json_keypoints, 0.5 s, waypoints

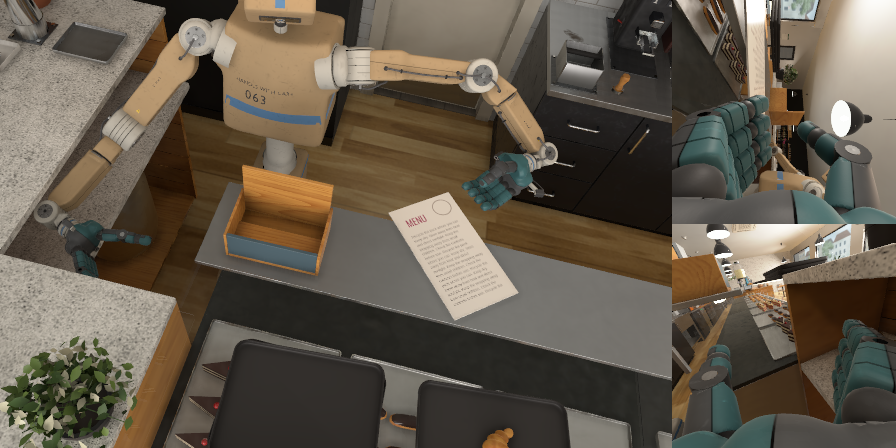R 650 -279 1114, 34 94 -7, 91 -35 -21, 156, tips 0 -96 181, 43 93 184, 14 93 184, -14 93 184, -43 93 184. L 208 675 1275, 74 -67 3, 1 6 100, 40, tips 0 34 180, 43 -32 183, 14 -32 183, -14 -32 183, -43 -32 183. Camera 1295 360 2516, -56 -5 -83, -22 97 9
{"right": {"points": [609.2, -391.2, 1122.1, 569.4, -248.0, 1132.1, 730.6, -309.4, 1095.0], "thumb": [0.0, -95.8, 180.6], "index": [42.7, 92.9, 183.7], "middle": [14.2, 92.9, 183.7], "ring": [-14.2, 92.9, 183.7], "little": [-42.7, 92.9, 183.7]}, "left": {"points": [118.6, 755.3, 1271.8, 208.0, 676.7, 1305.3, 207.4, 673.3, 1245.5], "thumb": [0.0, 34.0, 180.3], "index": [42.7, -31.7, 183.0], "middle": [14.2, -31.7, 183.0], "ring": [-14.2, -31.7, 183.0], "little": [-42.7, -31.7, 183.0]}}

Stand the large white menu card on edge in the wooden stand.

{"right": {"points": [608.8, -391.2, 1122.1, 569.1, -248.0, 1132.3, 730.2, -309.4, 1095.1]}, "left": {"points": [86.3, 717.0, 1220.8, 168.7, 627.8, 1244.8, 166.1, 629.6, 1184.6], "thumb": [0.0, 34.7, 180.4], "index": [42.7, -32.2, 183.1], "middle": [14.2, -32.2, 183.1], "ring": [-14.2, -32.2, 183.1], "little": [-42.7, -32.2, 183.1]}}
